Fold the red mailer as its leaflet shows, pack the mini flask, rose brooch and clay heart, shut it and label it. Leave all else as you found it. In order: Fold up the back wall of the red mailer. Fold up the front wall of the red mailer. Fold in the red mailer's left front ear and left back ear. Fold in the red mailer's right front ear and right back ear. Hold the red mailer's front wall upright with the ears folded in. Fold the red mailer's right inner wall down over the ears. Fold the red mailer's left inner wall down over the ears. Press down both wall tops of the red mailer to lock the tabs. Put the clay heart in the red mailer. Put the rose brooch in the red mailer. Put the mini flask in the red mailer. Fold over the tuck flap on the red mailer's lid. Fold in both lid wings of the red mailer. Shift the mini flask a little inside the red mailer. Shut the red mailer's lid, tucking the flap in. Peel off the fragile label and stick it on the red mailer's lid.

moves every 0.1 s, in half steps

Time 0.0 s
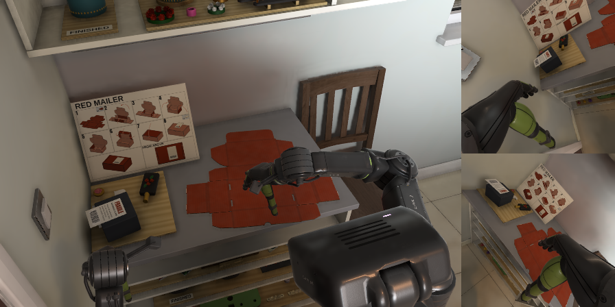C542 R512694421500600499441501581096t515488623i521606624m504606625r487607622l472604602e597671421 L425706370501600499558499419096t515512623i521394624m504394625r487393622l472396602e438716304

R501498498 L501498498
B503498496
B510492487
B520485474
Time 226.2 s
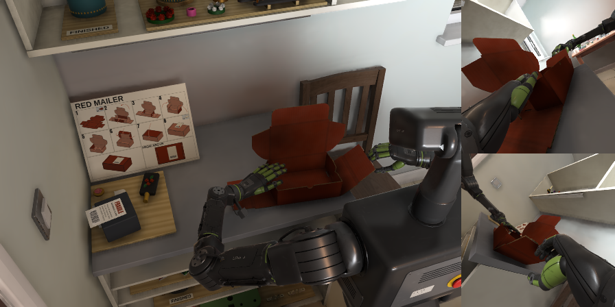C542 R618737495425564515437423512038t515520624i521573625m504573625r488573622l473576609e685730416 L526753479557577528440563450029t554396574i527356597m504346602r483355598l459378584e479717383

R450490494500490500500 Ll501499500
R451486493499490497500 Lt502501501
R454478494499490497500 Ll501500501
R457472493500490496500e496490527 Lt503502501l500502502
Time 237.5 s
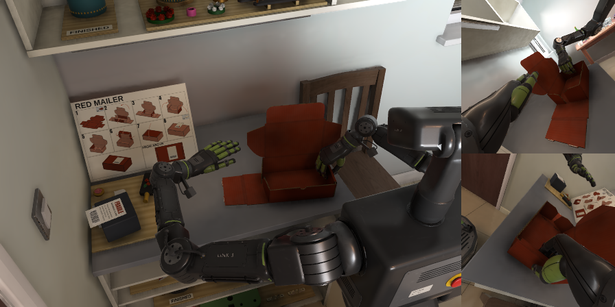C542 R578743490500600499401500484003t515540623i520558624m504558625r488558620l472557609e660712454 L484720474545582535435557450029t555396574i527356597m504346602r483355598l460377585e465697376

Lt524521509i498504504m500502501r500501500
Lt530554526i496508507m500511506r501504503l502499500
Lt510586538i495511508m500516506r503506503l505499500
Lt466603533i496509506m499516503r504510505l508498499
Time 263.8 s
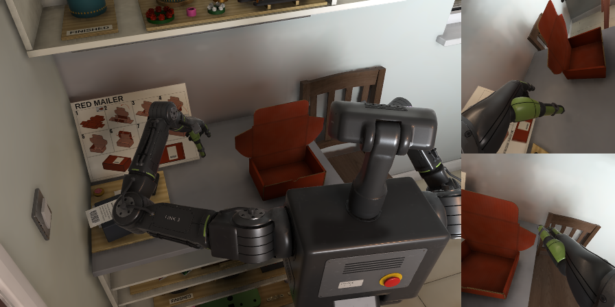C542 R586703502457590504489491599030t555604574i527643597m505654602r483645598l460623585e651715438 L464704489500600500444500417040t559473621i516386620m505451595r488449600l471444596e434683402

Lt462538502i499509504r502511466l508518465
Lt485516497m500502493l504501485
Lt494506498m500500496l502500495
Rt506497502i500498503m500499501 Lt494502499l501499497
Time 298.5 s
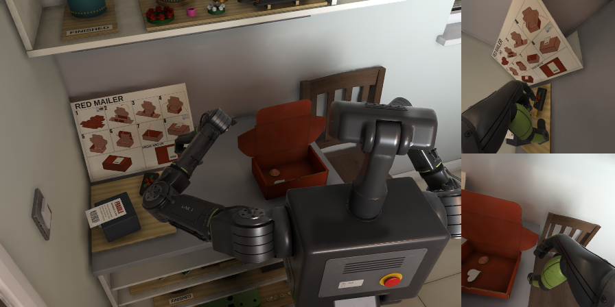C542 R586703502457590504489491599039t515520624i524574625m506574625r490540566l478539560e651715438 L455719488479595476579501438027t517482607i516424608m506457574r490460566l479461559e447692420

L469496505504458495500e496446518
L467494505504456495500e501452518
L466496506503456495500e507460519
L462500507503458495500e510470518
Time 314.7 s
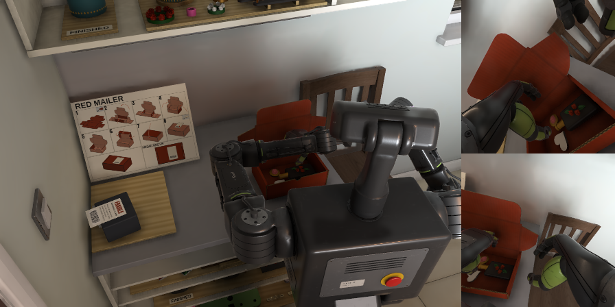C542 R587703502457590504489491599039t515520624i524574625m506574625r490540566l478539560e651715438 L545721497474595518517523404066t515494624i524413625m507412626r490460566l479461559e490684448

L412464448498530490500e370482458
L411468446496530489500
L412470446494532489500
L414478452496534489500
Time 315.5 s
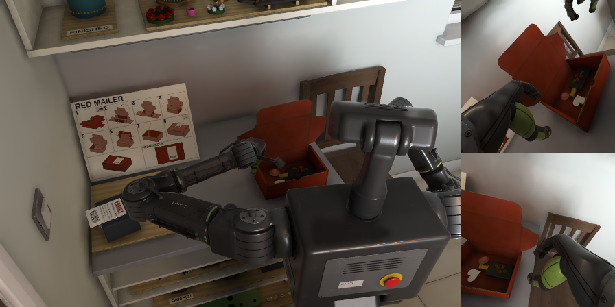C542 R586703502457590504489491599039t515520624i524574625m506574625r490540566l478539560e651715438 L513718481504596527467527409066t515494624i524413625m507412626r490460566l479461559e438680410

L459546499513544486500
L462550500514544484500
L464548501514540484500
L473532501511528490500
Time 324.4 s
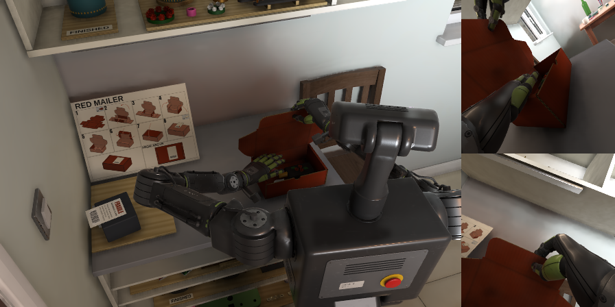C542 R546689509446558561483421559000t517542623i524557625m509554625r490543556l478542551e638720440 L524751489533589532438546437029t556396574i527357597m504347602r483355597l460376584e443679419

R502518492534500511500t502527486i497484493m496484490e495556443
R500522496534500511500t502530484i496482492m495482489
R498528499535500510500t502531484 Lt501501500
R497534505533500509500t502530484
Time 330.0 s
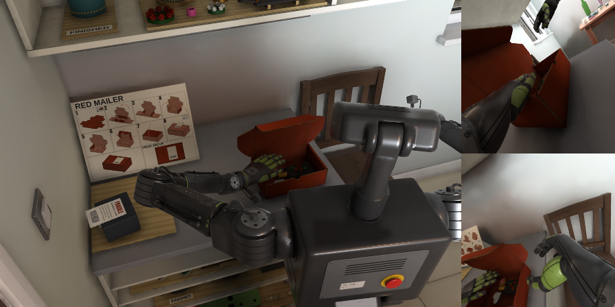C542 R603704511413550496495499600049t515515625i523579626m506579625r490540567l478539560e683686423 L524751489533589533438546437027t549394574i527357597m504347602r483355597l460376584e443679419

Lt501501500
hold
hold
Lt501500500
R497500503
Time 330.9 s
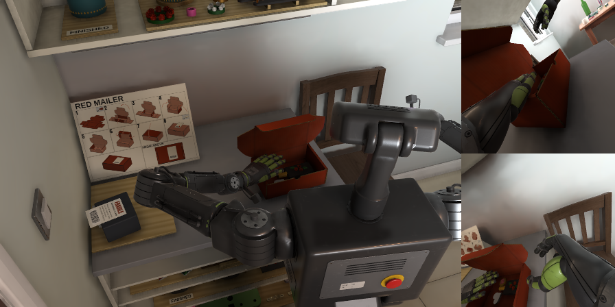C542 R603704512413550496495500600049t515515625i523579626m506579625r490540567l478539560e682687423 L524751489533589532438546437027t551394573i527357597m504347602r483355597l460376584e443679419

R497500503
Lt503502501
Lt501500501e504516502
hold
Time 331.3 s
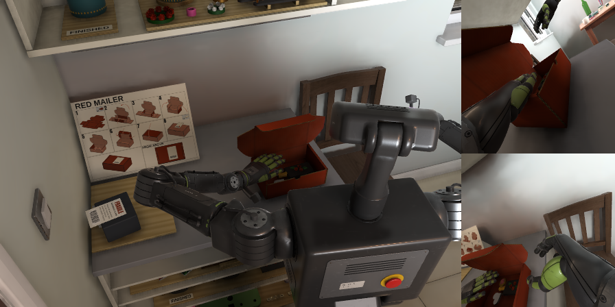C542 R603704512413550496495500600049t515515625i524579626m506579625r490540567l478539560e682687423 L524751489533589532438546437028t551395574i527357597m504347602r483355597l460376584e443678419

R497500505500498500500t500506500i500495500m500495500 L500522491t498499500e505506504
R488506525500488500500 L488500492503498499500t500501500e494494493
R481510542500480500500i500494500m500495500 L477478492503498499500t499500500
R481508537500482500500t500505500i500494500m500495500 L469468486t503502500
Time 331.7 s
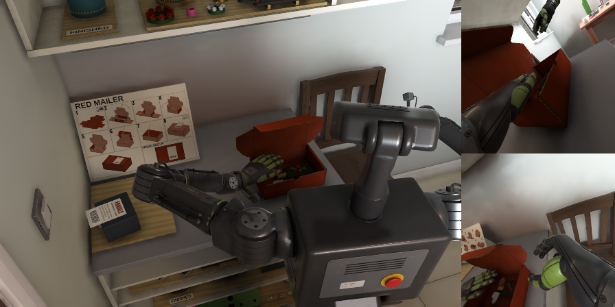C542 R601706517414549489487500599040t515520625i523574626m506575625r490540567l478539560e677690429 L521749488532589532438546436028t551395574i527357597m504347602r483355597l460376584e442674418

R486500525501486498500t500502500i500498500m500498500 L467468476503504497500t504501500
R490500517501488498500t501510498i500495499m500495499r500500498l501500499 L470474471t504501500e465542429
R491500514500490500500t500504499m500498499r500500499l501500500 L468480474502504501500e471556425
Rt501511497i500493498m500494498r500501498l500500498 L472484480t501500500e482564430
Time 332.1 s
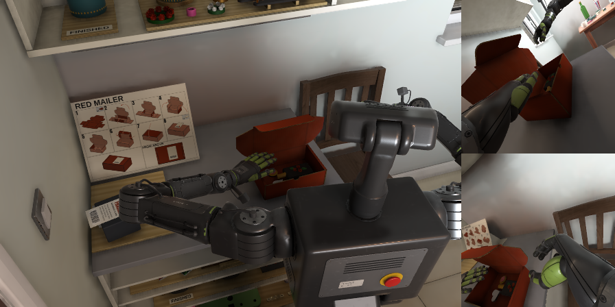C542 R598706522416550480477500597027t515527624i523568625m506570625r490540566l479539559e670692436 L514743483534588533436547439029t555396575i527357597m504347602r483355597l460376584e435681404

R499500502t499500500i500499500m500499500r500500501l500500501 L473490483500502500500e488548444
Rt500496501i500502501m500500501 L477490483500502500500e493524462
Rr500500501 L481490485500504500500t501500500
Rt500496501 L479490484
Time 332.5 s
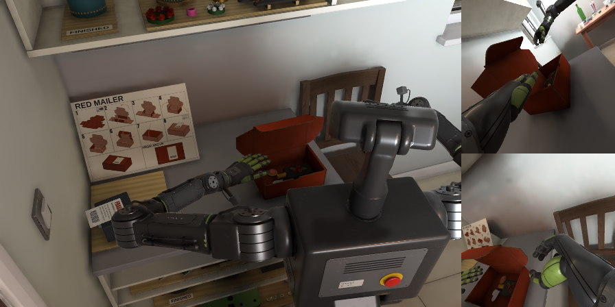C542 R598706522416550480477500597028t515525624i524568625m506569625r490540566l479539560e670692437 L509742480534588532435547440029t556396575i527357597m504347602r483355597l460376584e432688394

Ri500501500 L472486480499502497500t501500500
L454476470496500494500t499500500
L448468469492494488500t499500500
L461460484486484478500t499500500
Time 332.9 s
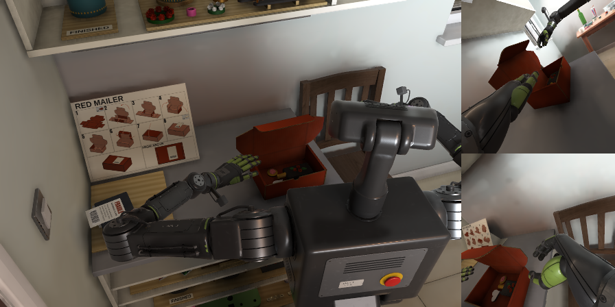C542 R598706522416550480477500597030t515524624i524569625m506569625r490540566l479539560e670692437 L500737475538587530438548438029t556396574i527357597m504347602r483355597l460376584e430686384

L476460500482474472500
L481462507479470468500
L484462506479470468500
L484462506481470469500
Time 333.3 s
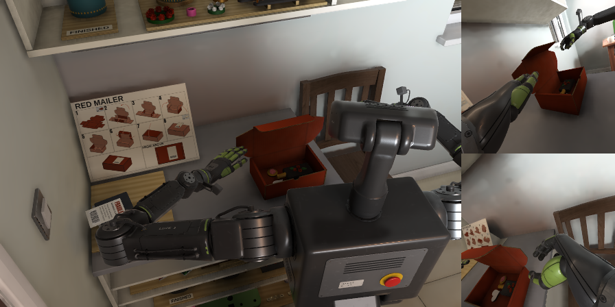C542 R598707522416550480477500597030t515524624i524569625m506569625r490540566l479539560e670692437 L495729475552581526465548420029t555396574i527357597m504347602r483355597l460376584e428682379

L485462504481470469500
L485462504479470468500
L485466504482472472500
L490472502486480478500
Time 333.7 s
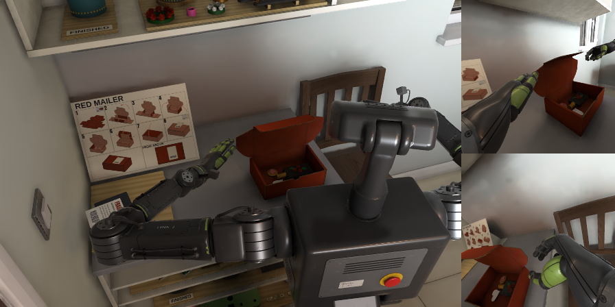C542 R598706522416550480477500597030t515524624i524569625m506569625r490540566l479539560e670692437 L493721477562573527491541409029t555396574i527357597m504347602r483355597l460376584e427676377

L493478501488484483500
L493482501489484486500
L493482501491486487500
L496484500491488487500
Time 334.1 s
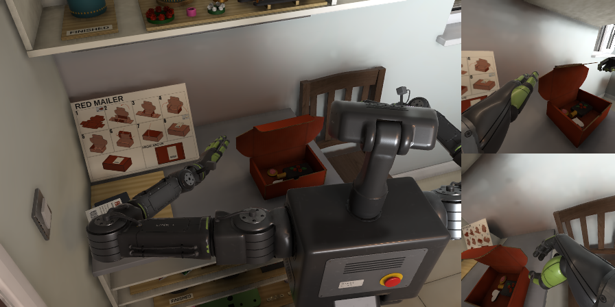C542 R598707522416550480477500597030t515524624i524569625m506569625r490540566l479539560e670692437 L491716478568567530509532406029t555396574i527357597m504347602r483355597l460376584e427672376

L496486500492488490500
Re502496501 L497486501493488492500e500496496
L497486501493488492500e499510493
L496490498493488492500
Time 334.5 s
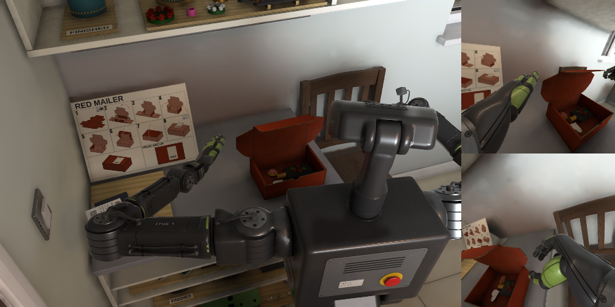C542 R598708522416550480477501597030t515524624i524569625m506569625r490540566l479539560e670693437 L490714478571563530518525405029t555396574i527357597m504347602r483355597l460376584e427671375

L497478501495486491500
L493478501489480482500
L488470503482474472500
L485464504480472471500
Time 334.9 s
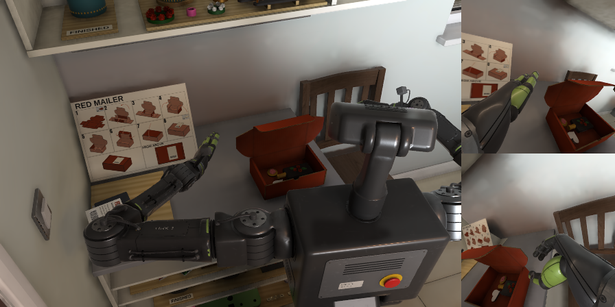C542 R598706522416550480477500597030t515524624i524569625m506569625r490540566l479539560e670692437 L488710479574558535531516406029t555396574i527357597m504347602r483355597l460376584e427671372

L488466503481474474500
L494478499490484482500
hold
hold
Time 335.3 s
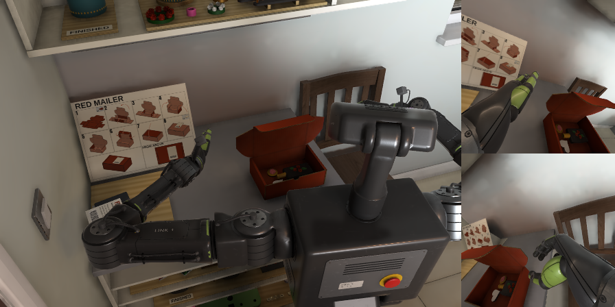C542 R598706522416550480477500597030t515524624i524569625m506569625r490540566l479539560e670692437 L486704480576550541547500412029t555396574i527357597m504347602r483355597l460376584e427670371

L501498498500500500500
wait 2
L501498498
R502498496
R503496495
R504496495
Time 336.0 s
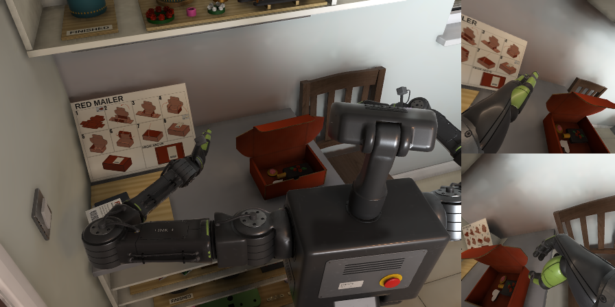C542 R598706522416550480477500597030t515524624i524569625m506569625r490540566l479539560e671692437 L486704480576550541547500412029t555396574i527357597m504347602r483355597l460376584e427670371

hold
R501498498
hold
Lt501500500
Lt513510505i500505506m500503503r500502503
Lt523535522i499516515m501514512r501526519l500510510
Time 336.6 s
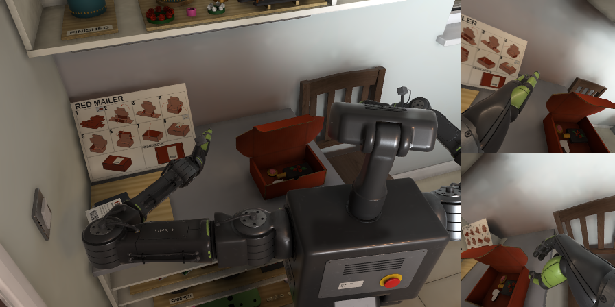C542 R598706522416550480477500597030t515524624i524569625m506569625r490540566l479539560e671692437 L486704480576550541547500412032t562401577i526359600m504348604r483357599l460376584e427670371

Lt512565540i498525521m502531520r504577517l506545521
Lt476587545i497532521m502536518r507599480l515577501
Lt444584530i498523513m501532511r506574451l517572468
Lt449552512r503530452l507541459
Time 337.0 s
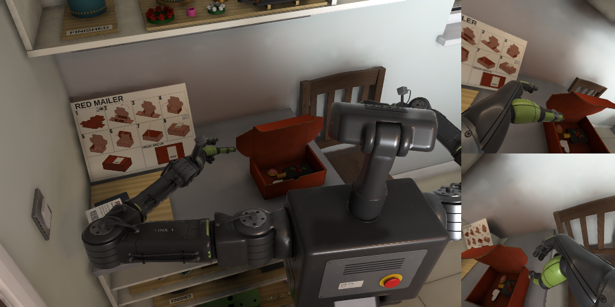C542 R598706522416550480477500597030t515524624i524569625m506569625r490540566l479539560e671692437 L486704480576550541547500412089t538494626i524392623m506389625r490459579l473459579e427670371

Lt471529499l505510472
Lt490512497r500500494l504500490
Lt494506498m500501500l502500495
Lt494502499
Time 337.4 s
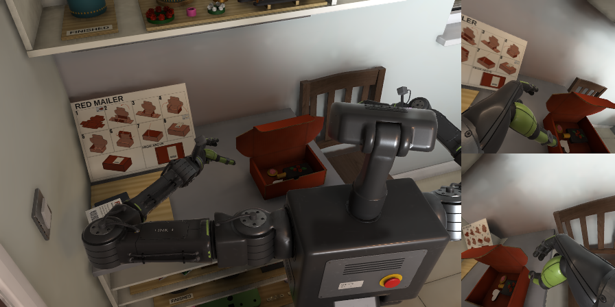C542 R598706522416550480477500597030t515524624i524569625m506569625r490540566l479539560e671692437 L486704480576550541547500412096t518512623i524394624m506393625r490460567l479461560e427670371

hold
hold
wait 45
R500498500 L500498500t500498501i500502501m500502500
R492498507 L499500511500502500500t500483501i500517501m500512500
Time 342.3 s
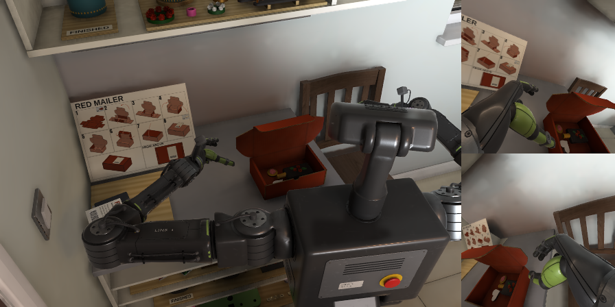C542 R598706522416550480477500597030t515524624i524569625m506569625r490540566l479539560e671692437 L486704480577550541547500412096t515511623i523395624m506395625r490460566l479461559e427670371

R484498517 L500502524i500516501m500513500
R478500523 L499502530500504500500t500487500i500512500m500512500
R477500522502502501500 L498502528t500489500i500511500m500512500
R478498519 L499502526500504500500t500485500i500513500m500512500
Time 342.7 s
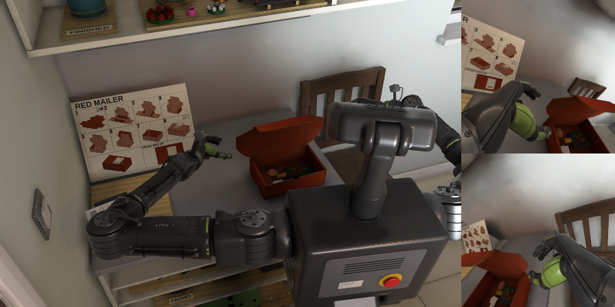C542 R593707527415550481478500597030t515524624i524569625m506569625r490540566l479539560e666693441 L486705487578550538544500410064t515492624i523414626m506412625r490460566l479461559e427671377

R479500517 L499502526500504500500t500485500i500512500m500512500
R478502514 L499502526500504500500t500489500i500512500m500512500
R475502511 L498502528t500492500i500505500m500512500
R474502508 L500502529500502500500t500499500i500505500m500507500
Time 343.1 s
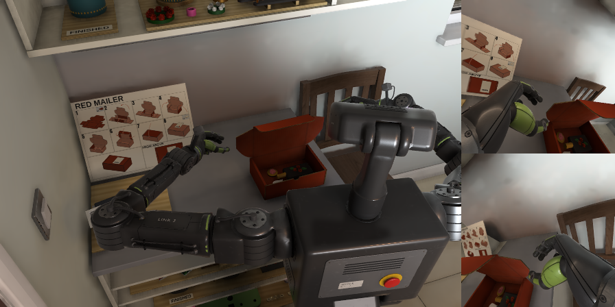C542 R588707531415550481478500597030t515524624i524569625m506569625r490540566l479539560e661693445 L486706493579550536542500409036t515478624i523427625m506427625r490460566l479461559e428672383

R474504504e487496509 L504504526500504500500t500498500i500504500m500505500
R474506499 L507504523t500498500i500503500m500501500r500500499
R474506495 L511506523501502503500t501488498i500506499m500505499r500500498l500499498
R477508492 L516506518t500496499i500503499m500502499r500500499l500499500
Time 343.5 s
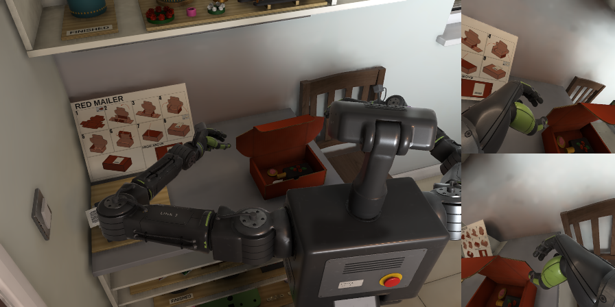C542 R582709531415550481478500598030t515524624i524569625m506569625r490540566l479539560e659693446 L488708499579550534539500408025t516472624i523432625m506431625r490460565l479461558e429672390

R477506492 L517506516500502500500t501490498i500506499m500506499r500500498l500499499
R478508490 L519506511t499505501i500498501m500499501r500500501l500500501
R478508490 L522506510
R476506489 L523506508
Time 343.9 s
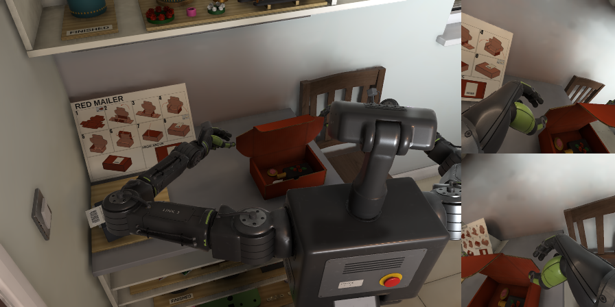C542 R577711529415550481478500598030t515524624i524569625m506569625r490540566l479539560e658695446 L492710502580550533539500408027t515474624i523432626m506431625r490460566l478461559e430674394

R476506491 L523506506
R477506492 L523506506
R477506492 L523506506
R487502494 L523506506
